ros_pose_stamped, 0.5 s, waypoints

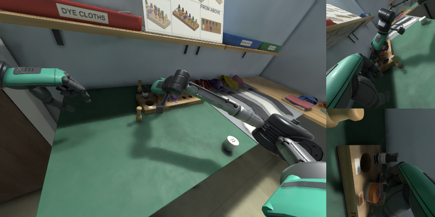R 645 -296 802, 33 -55 -77, 85 52 -1, 37, tips 15 11 124, 15 82 125, 7 43 74, -10 41 66, -21 39 60. L 580 34 867, 5 -43 -90, -11 89 -43, 21, tips 15 -22 124, 15 -71 125, 6 -44 75, -10 -40 66, -22 -39 59. Base. Head -28 20. Camera 246 -44 1106, 64 -44 -62, -44 -88 17
right_pose: {position: {x: 0.6449, y: -0.2958, z: 0.8018}, orientation: {x: 0.458, y: 0.821, z: -0.169, w: 0.296}}
right_gripper: {position: 0.0367}
right_thumb: {thumb_x: 0.0151, thumb_y: 0.0112, thumb_z: 0.1244}
right_index: {index_x: 0.0145, index_y: 0.0823, index_z: 0.1255}
right_middle: {middle_x: 0.0065, middle_y: 0.0435, middle_z: 0.0738}
right_ring: {ring_x: -0.0097, ring_y: 0.0405, ring_z: 0.0658}
right_little: {little_x: -0.0214, little_y: 0.0387, little_z: 0.0597}
left_pose: {position: {x: 0.5804, y: 0.0345, z: 0.8669}, orientation: {x: -0.062, y: 0.973, z: -0.221, w: 0.012}}
left_gripper: {position: 0.0206}
left_thumb: {thumb_x: 0.0151, thumb_y: -0.0220, thumb_z: 0.1244}
left_index: {index_x: 0.0155, index_y: -0.0713, index_z: 0.1255}
left_middle: {middle_x: 0.0065, middle_y: -0.0440, middle_z: 0.0747}
left_ring: {ring_x: -0.0100, ring_y: -0.0400, ring_z: 0.0658}
left_little: {little_x: -0.0217, little_y: -0.0388, little_z: 0.0594}
base: {forward: 0.0000, left: 0.0000, turn_left: 0.000}
head: {pan: -0.490, tilt: 0.350}

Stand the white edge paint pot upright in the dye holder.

right_pose: {position: {x: 0.6372, y: -0.2971, z: 0.8297}, orientation: {x: 0.459, y: 0.819, z: -0.169, w: 0.300}}
right_gripper: {position: 0.0368}
right_thumb: {thumb_x: 0.0142, thumb_y: 0.0105, thumb_z: 0.1244}
right_index: {index_x: 0.0146, index_y: 0.0825, index_z: 0.1255}
right_middle: {middle_x: 0.0066, middle_y: 0.0434, middle_z: 0.0731}
right_ring: {ring_x: -0.0097, ring_y: 0.0403, ring_z: 0.0651}
right_little: {little_x: -0.0212, little_y: 0.0386, little_z: 0.0597}
left_pose: {position: {x: 0.5804, y: 0.0346, z: 0.8668}, orientation: {x: -0.062, y: 0.973, z: -0.222, w: 0.012}}
left_gripper: {position: 0.0208}
left_thumb: {thumb_x: 0.0152, thumb_y: -0.0236, thumb_z: 0.1244}
left_index: {index_x: 0.0154, index_y: -0.0711, index_z: 0.1254}
left_middle: {middle_x: 0.0064, middle_y: -0.0439, middle_z: 0.0747}
left_ring: {ring_x: -0.0100, ring_y: -0.0399, ring_z: 0.0659}
left_little: {little_x: -0.0215, little_y: -0.0393, little_z: 0.0593}
head: {pan: -0.476, tilt: 0.353}
